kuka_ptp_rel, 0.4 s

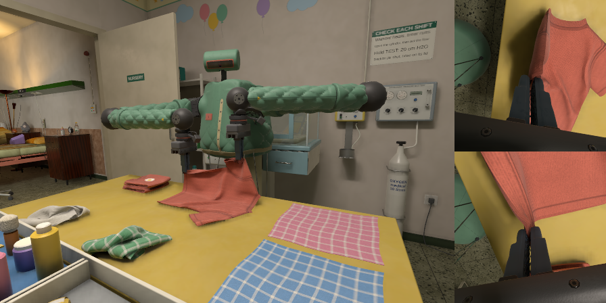R joints 84 9 -91 110 84 -90 1, 556 210 922, 0 0 -100, 98 18 0, 4. L joints 123 89 -123 137 90 -90 149, 484 439 989, 0 0 -100, 98 18 0, 4. Torso joints 647. Base. Camera 1159 957 1143, -75 -64 -16, -65 76 -2

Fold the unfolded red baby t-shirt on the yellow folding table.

R: PTP_REL {A1 -2.01, A2 0.04, A3 -1.90, A4 2.12, A5 -2.68, A6 1.03, A7 2.33}
R: GRIP(5.5)
L: PTP_REL {A1 -3.45, A2 2.89, A3 -1.24, A4 3.63, A5 -4.59, A6 1.78, A7 1.26}
L: GRIP(6.0)
